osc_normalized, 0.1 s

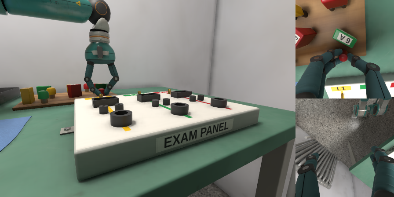R 334 -286 155, 0 0 -100, 0 100 0, 126, tips 0 -75 146, 12 74 147, -12 74 147. L 578 278 31, -1 1 -100, 52 -85 -1, 8, tips 0 13 144, 12 -14 146, -12 -11 146. Base. Head 14 12. Camera 178 23 97, 95 24 -20, 25 -97 0

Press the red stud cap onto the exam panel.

[0.000, 0.000, 0.000, 0.000, 0.000, 0.000, -1.00, 0.000, 0.000, 0.000, 0.000, 0.000, 0.000, 0.000, 0.000, 0.000, -0.001, 0.000, 0.002, 0.000, 0.000, 0.000, 1.00, 0.000, -0.007, -0.006, 0.000, 0.000, 0.000, 0.000, 0.000, 0.000, 0.000, 0.000, 0.000, 0.000, 0.000]
